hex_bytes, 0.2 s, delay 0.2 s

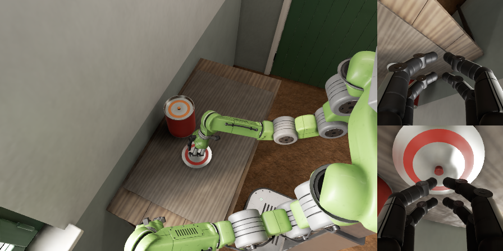R -46 1101 552, -36 93 -7, 19 0 -98, 8, tips 18 -12 147, 18 12 146, -18 11 147, -18 -12 147. L -183 923 168, -10 93 36, -96 0 -27, 8, tips 18 12 146, 18 -12 147, -18 -11 146, -18 11 146. Base. Camera 1167, -5 84 54, 100 6 0

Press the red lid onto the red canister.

8147FF838800800800F00800800800800800800800800800800800800800800800800800800EF0800800800800800800800800800800800800800800800
